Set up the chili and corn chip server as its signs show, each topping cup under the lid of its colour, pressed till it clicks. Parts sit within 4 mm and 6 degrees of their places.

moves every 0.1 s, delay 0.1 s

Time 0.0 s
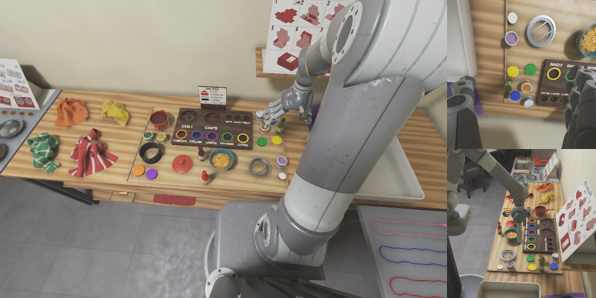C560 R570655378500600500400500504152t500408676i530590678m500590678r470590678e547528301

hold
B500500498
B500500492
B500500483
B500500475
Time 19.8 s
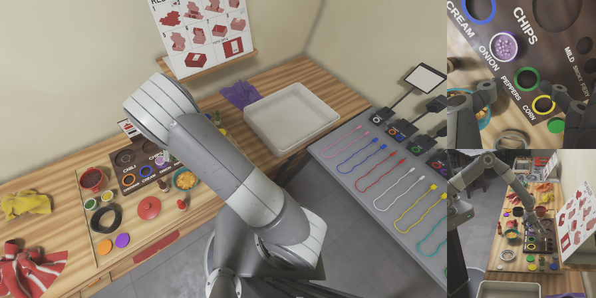C560 R440704372487599503508498600061t500457676i530625657m500541678r470625657e481561313

R537500538500506508500
R532501542500506508500
R527501546501506508500
R520500549501506508500
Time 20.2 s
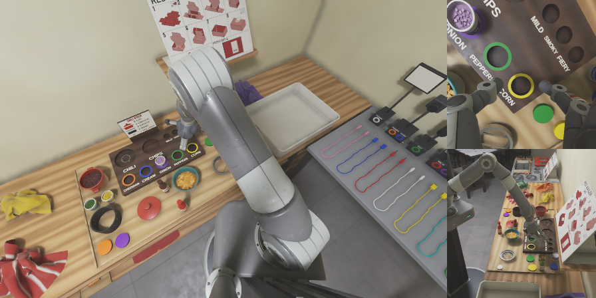C560 R456704390476597505518499598061t500457676i530625657m500541678r470625657e496562329

R513500551501507508500
R507501552502507508500e516521525
R501501551502506508500
R497501549502505507500
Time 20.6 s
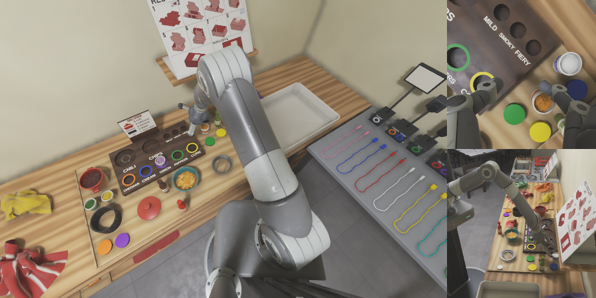C560 R461705413465593510527500596061t500457676i530625657m500541678r470625657e504571340

R494502545502505506500
R492504537503505505500
R492505528503504505500
R494506517502503504500
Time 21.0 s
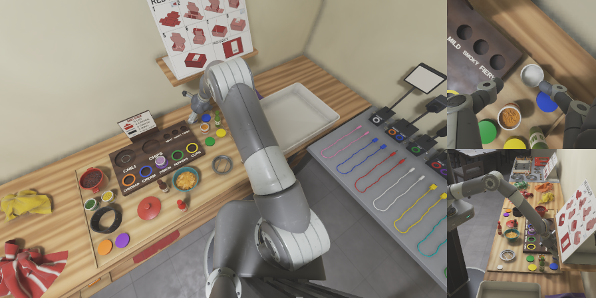C560 R458706431459590515534500594061t500457676i530625657m500541678r470625657e507583347

R497507510
R497505504501501501500
hold
hold
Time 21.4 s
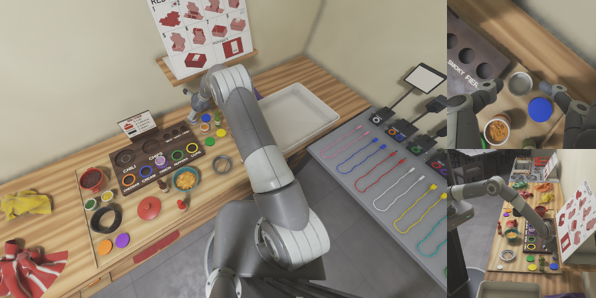C560 R457708435456588517536500593061t500457676i530625657m500541678r470625657e507586349

R500500499
hold
hold
hold
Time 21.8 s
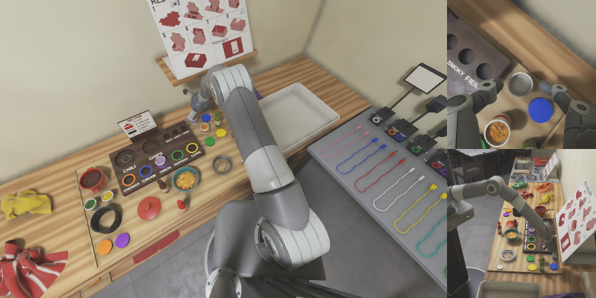C560 R457708435456588517536500593061t500457676i530625657m500541678r470625657e507586349

R499500499
hold
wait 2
R501503501
R501507502
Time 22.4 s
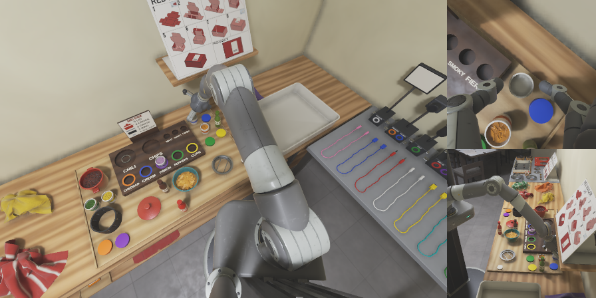C560 R456709435456588517536500593061t500457676i530625657m500541678r470625657e507586349

R500512501
R500513500
R500512500
R501510500t500504500m500496500
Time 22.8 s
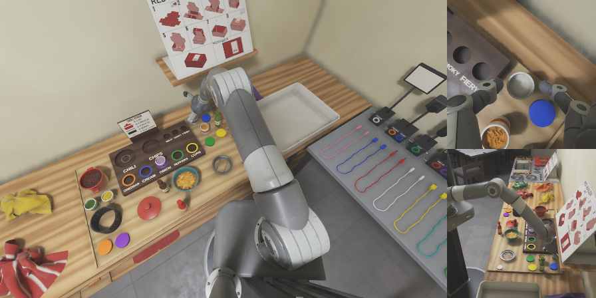C560 R457714435456588517536500593061t500457676i530625657m500541678r470625657e507591350

R501508500t500505500m500495500
R500505501t500505500m500495500
R500503500t500505500m500495500
Rt500505500m500495500
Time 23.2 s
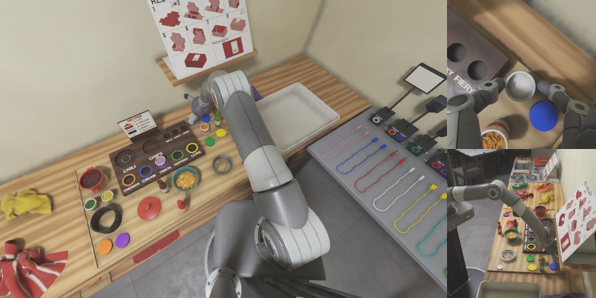C560 R457717436456588517536500593053t500461676i530625657m500537678r470625657e507593351

Rt500505500m500494500
Rt500501500m500494500
Rt500502499i500499501m500496499r500499501
Rt500505499i500493506m500492498r500493506
hold
Rt500507499i500492506m500492498r500492506
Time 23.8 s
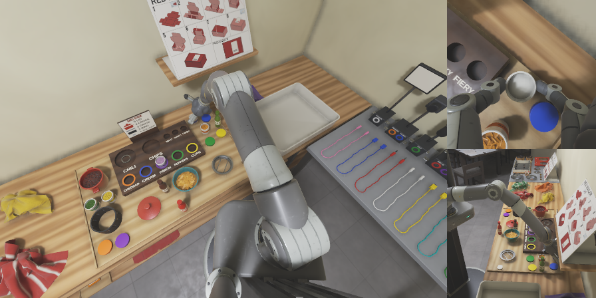C560 R457717435456588517536500593046t500463676i530622659m500533678r470622659e508593351

Ri500492506r500492506
Ri500492506r500492506
R501499500i500492505r500492505
R501495499500499500500i500492505r500492505
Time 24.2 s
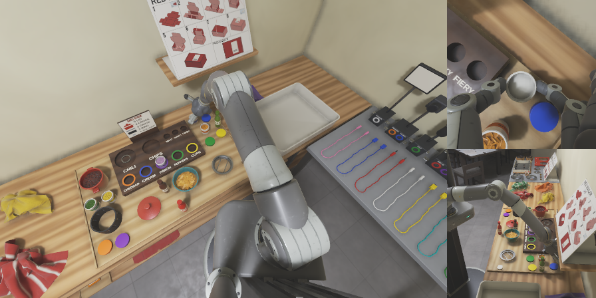C560 R457717435456588517536500593046t500464676i530612667m500533678r470612667e508592351

R501490497500497500500i500492505r500492505
R503485493500494500500i500492504r500492504
R505482489500492500500
R505480486500489500500
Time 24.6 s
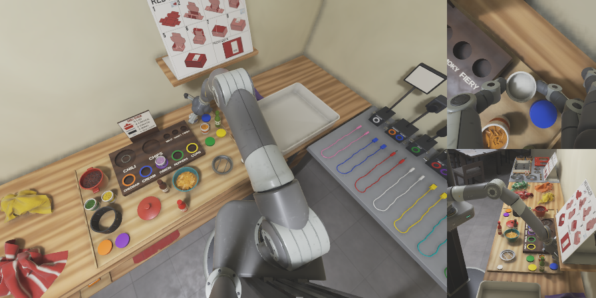C560 R458712433455588514530500595046t500464676i530602672m500533678r470602672e510587350

R504480483499486500500
R502481480499485500500
R501483479499485500500
R499484477500484500500
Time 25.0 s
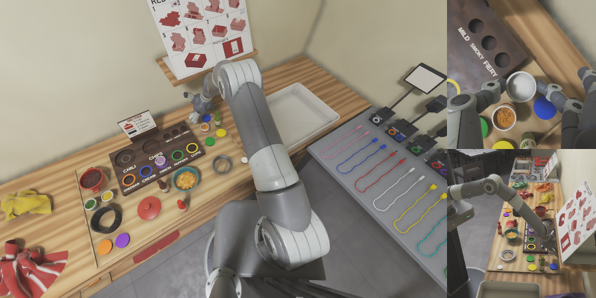C560 R459704425453588505509500600046t500464676i530600673m500533678r470600673e513579348

R498485477500484500500
R497487477499485500500
R496489477499485500500
R495490477499484500500e496494495
